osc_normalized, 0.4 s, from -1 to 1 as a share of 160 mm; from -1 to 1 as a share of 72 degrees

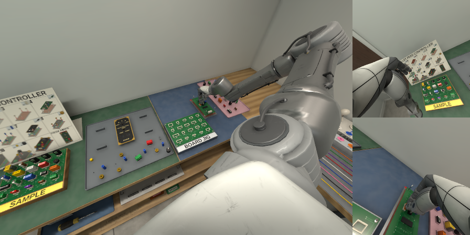R 518 -595 57, 7 -1 -100, 97 -25 7, 0, tips 17 43 135, 18 55 135, 7 47 75, -11 44 67. L 579 344 417, 0 0 -100, -100 0 0, 104, tips 9 10 133, 25 -112 135, 6 -113 135, -11 -113 131. Base. Head -39 48. Camera 115 -51 637, 51 -42 -75, -63 -77 0

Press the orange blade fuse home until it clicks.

[-0.008, 0.006, -0.059, 0.000, 0.000, 0.000, 1.00, 0.007, 0.030, -0.011, 0.010, -0.043, -0.017, -0.001, 0.000, -0.006, 0.000, 0.000, 0.000, -0.003, 0.007, -0.001, 0.000, 0.000, 0.000, -1.00, 0.000, 0.000, 0.000, 0.000, 0.000, 0.000, 0.000, 0.000, 0.000, 0.000, 0.000, 0.000, 0.000, 0.000, 0.000, 0.000, 0.000]
